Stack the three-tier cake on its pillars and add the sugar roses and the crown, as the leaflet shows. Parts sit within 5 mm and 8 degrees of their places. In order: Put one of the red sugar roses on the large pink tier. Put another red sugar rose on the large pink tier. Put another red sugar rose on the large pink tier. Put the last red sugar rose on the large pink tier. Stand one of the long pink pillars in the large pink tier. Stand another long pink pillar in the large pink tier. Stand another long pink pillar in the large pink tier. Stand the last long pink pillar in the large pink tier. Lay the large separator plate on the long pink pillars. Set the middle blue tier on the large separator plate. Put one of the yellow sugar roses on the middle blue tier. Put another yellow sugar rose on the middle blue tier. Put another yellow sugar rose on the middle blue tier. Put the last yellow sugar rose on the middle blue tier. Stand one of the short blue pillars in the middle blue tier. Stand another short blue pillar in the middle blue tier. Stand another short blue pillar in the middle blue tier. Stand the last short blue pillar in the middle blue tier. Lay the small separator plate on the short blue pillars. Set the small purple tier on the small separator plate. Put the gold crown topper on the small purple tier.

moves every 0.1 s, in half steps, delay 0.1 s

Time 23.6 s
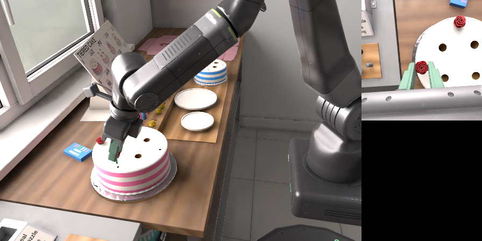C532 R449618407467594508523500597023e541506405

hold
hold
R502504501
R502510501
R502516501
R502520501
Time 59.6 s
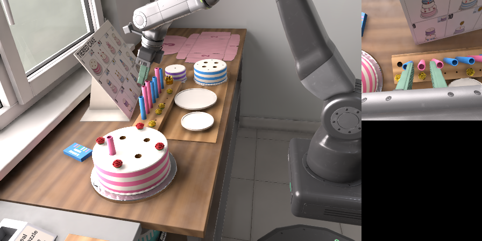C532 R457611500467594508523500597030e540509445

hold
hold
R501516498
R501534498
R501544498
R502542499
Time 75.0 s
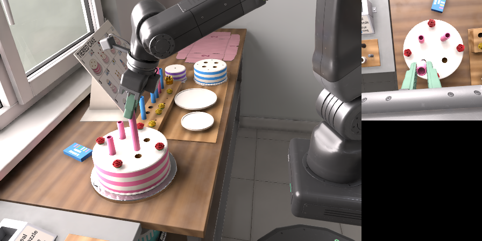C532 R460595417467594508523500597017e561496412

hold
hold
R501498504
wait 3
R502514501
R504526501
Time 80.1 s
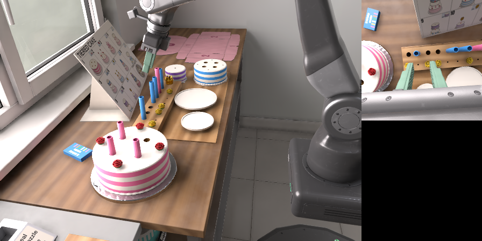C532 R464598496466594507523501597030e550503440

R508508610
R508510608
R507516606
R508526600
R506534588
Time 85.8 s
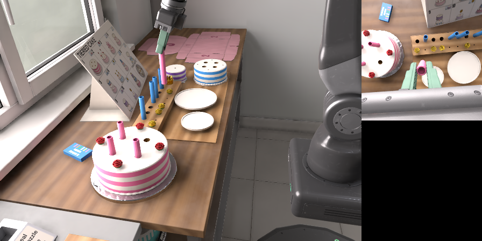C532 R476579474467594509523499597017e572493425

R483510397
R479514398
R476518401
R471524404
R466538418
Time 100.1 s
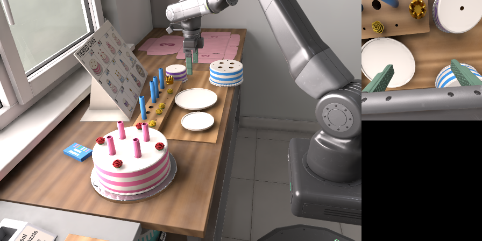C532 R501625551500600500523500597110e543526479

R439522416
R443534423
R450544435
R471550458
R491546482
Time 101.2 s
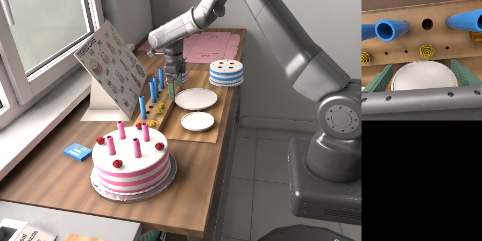C532 R485639531500600500523500597110e532528470

R513536494
R523528492
R538530489
R554530485
R548530486
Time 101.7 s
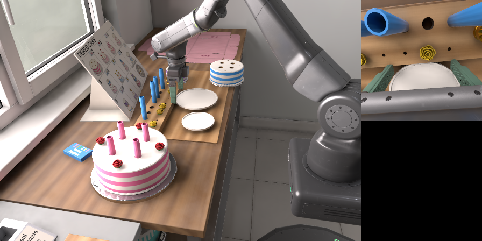C532 R487643530497600501523500597109e532527471

R540530487
R538530487
R542530486
R529530492
R525530493
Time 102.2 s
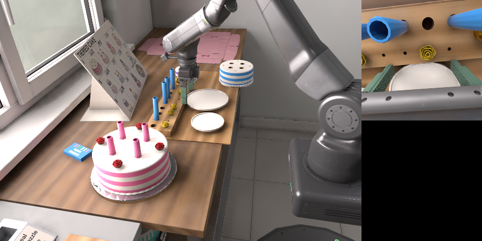C532 R496643528497600501523500597109e537523470

R523528492
R521524492
R517506493
R515490494
R505488496
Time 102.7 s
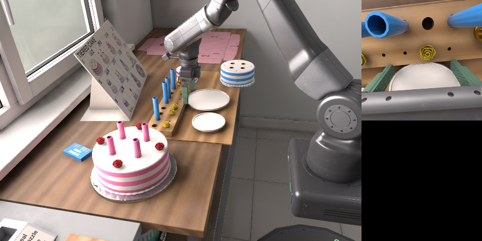C532 R498643527498600500523500597110e538522469

R499490498
hold
hold
hold
hold
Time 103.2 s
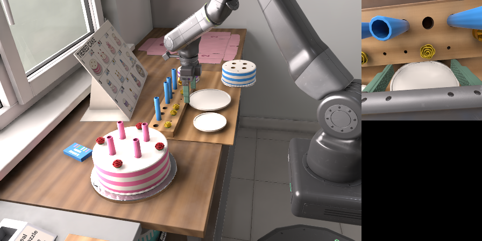C532 R498641527500600500523500597110e538522469

hold
R507500496
R511500495500498500500
R508504498
R502508499
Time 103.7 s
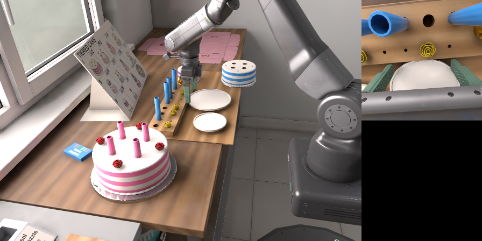C532 R499642527500600500523500597110e538522469

R498508499
R496504499
R498502499
R499504498
R499508498
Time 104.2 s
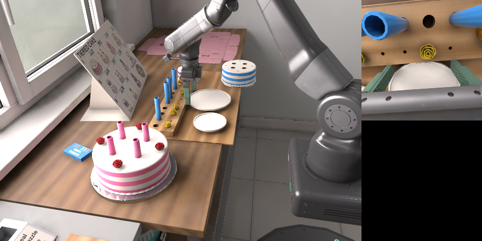C532 R499643527500600500522500597110e537523470

R498512499
R492512500
R482512503
R470510504
R466506504
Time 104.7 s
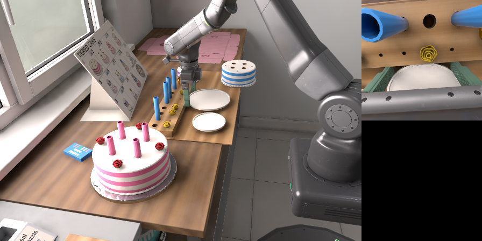C532 R498646528500600500523500597110e536525471

R462502505
R462502507
R466500505
R472500504
R478500502
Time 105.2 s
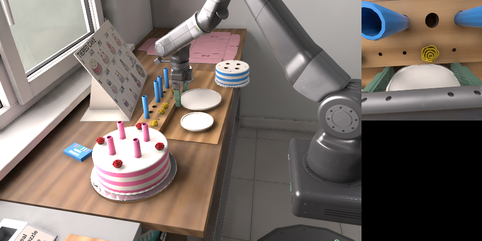C532 R489646529501600500524500597110e531529472

R480500502
hold
hold
hold
R513500494
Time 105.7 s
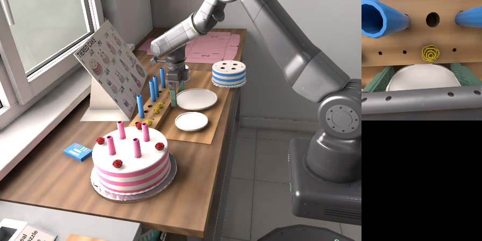C532 R486646530500600500524500597110e530530472

R530500489
R542498488
R544496487500500500500
R538496489500502500500
R530498489
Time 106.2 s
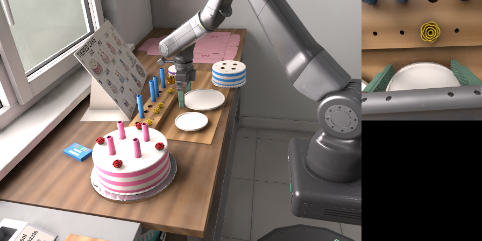C532 R494646528500600500523500597110e534527471

R524498491
R521498494
R513498496
R503492497
R496476499
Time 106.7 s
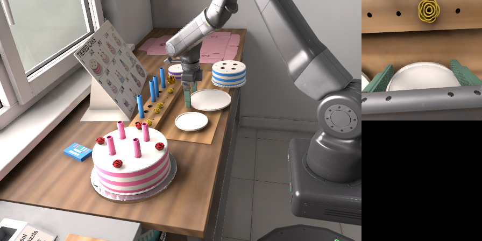C532 R499646527500600500523500597110e537524470

R494464500
R498474499
R499490498
hold
hold
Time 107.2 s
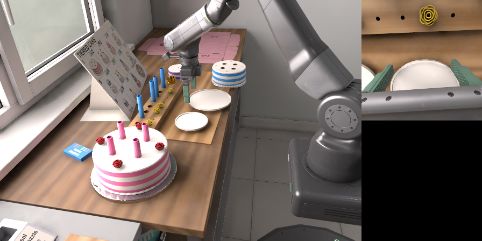C532 R498641527500600500523500597110e538522469

R502486499504496501460
R504474501509490504460
R510464499518482505460
R516462499522476504460
R523464500524472504460
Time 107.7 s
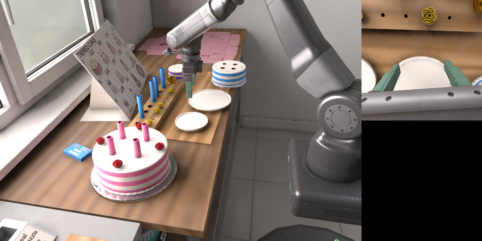C532 R500635527496599511512489599070e542516464

R530472502524470504460
R534478501524470504460
R533482499523470502460
R533484499523470502460
R535486500521470502500
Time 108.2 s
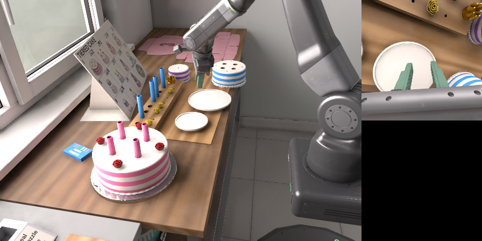C532 R507630528489595528487470595030e549509458

R535488500519468501500
R535492498519468501500
R534494496520468503500
R535494498520468503500
R535496498518466503500
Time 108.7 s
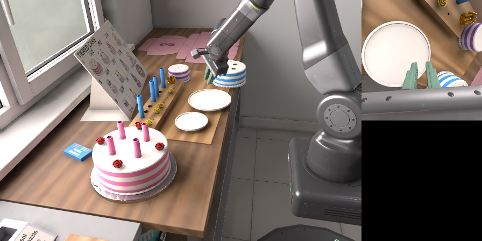C532 R517627528477589540461454580015e557504455

R535498498518468503500
R531498499516470506500
R528502496512474505500
R528502496510474506500
R532504495511470509500
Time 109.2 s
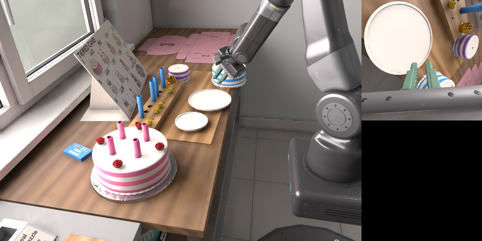C532 R525628528462582544444442559015e564502457

R538506493513468511500
R540508493512468513500
R540510493511468518500
R540514493510468520500
R539516491510470522500
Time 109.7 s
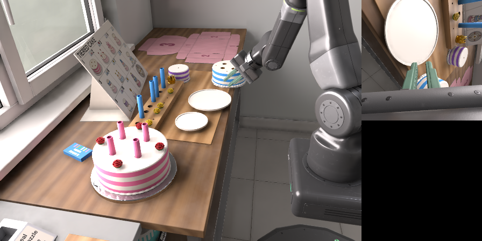C532 R536631526438569536438428531015e576506470

R537516490510474526500
R537516490506476529500
R537518490505478532500
R535520490505482534500
R532522489505484534500
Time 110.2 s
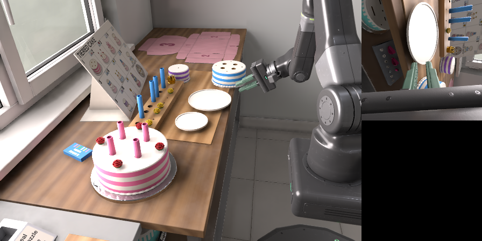C532 R546636524415547524455412514015e593520491

R528524490505484534500
R528526490506486536500
R522530490506486536500
R514534490505486534500
R504532491506486529500
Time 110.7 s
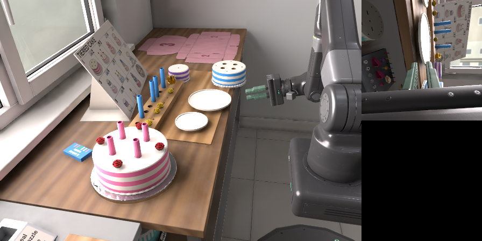C532 R552643521402516513485401505015e610544510

R491518492506486521500
R486506494506488513500
R489502497
hold
hold
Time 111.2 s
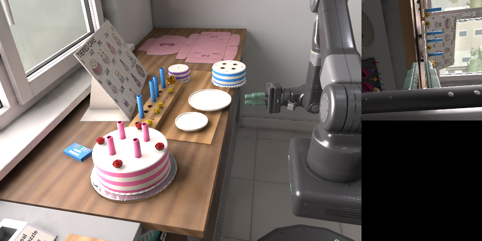C532 R551646520400505506495400501015e611553515

hold
hold
hold
R498500499
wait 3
R484496501500500492500
R465492502500500485500
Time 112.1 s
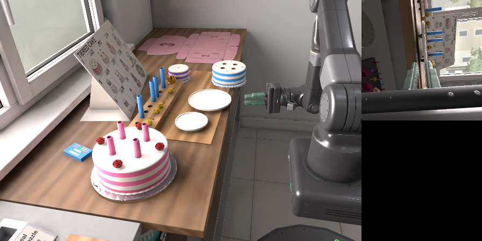C532 R549646521400507506493400501015e609552514

R452490501501500481500
R449490502500500479500
R452494501500500485500
R461500501500500492500
R467504501
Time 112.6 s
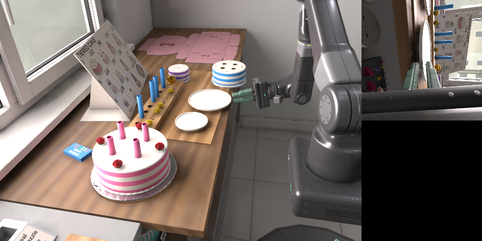C532 R538645521402520506480402501015e596543510

R473504499
R484504501
hold
hold
R501498498
hold
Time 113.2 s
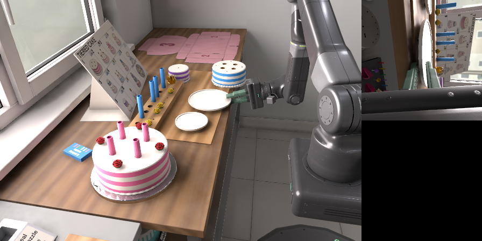C532 R533645522402521506479402501015e589543511

hold
R499498498501500512485
R499496498501500525500
R502496499500500529500
R501496498501500527500
hold
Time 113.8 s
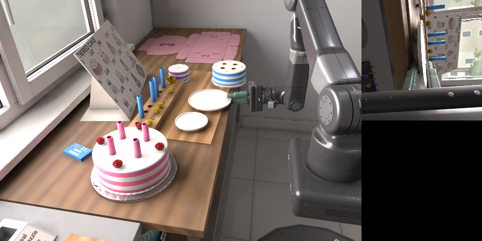C532 R534645522400505506495400501007e591550515

R499498498502500506500
hold
hold
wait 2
R499478498
R496456495
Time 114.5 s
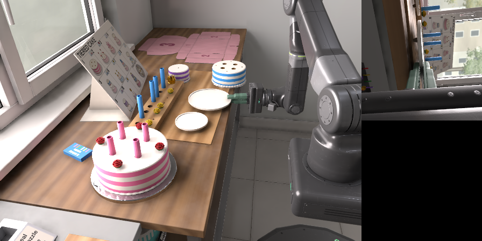C532 R534644522400500506500400500006e591554517

R485438477500500500500
R473430458
R459436437
R450446425501498502500
R446454420
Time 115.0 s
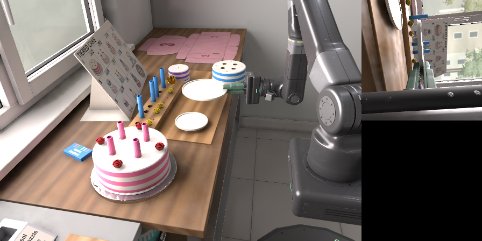C532 R527628511400501506499400500006e584539508

R445460418
R445462416500498500500
R442462414
R444464414
R444466414501498502500
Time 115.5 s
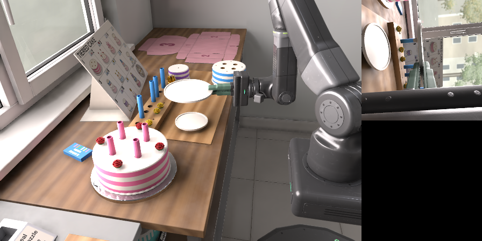C532 R512618489400501505499400500006e562529494

R445466416
R443466416501498502500
R444468414
R444468412500498500500
R444468412
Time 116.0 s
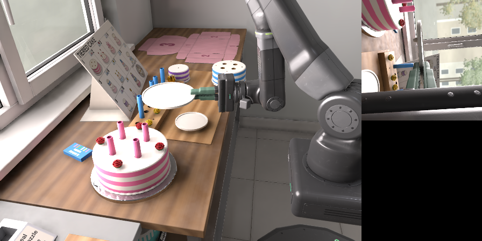C532 R497609467400501503499400500006e537521467

R444470414501498502500
R444472414501498502500
R442472414
R444476412500498500500
R446482413
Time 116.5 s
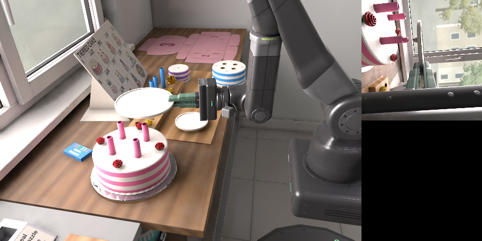C532 R481602444400500502500400500006e531512430

R452498426
R463514442
R479530469
R492536488
R499526498
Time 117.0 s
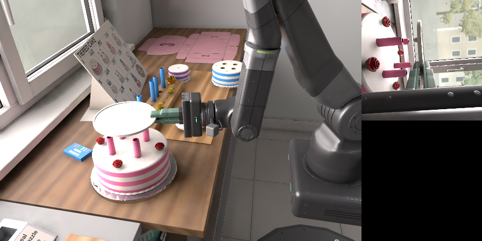C532 R471605428400501502499400500006e529513411

hold
hold
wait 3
R502498501
R503498503
hold
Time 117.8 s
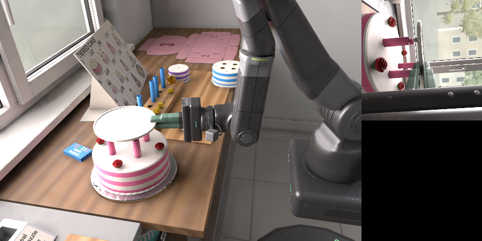C532 R471608428400501501499400500006e525516411

hold
hold
R502504499499498502500
R502510499
R502512499
R502512499
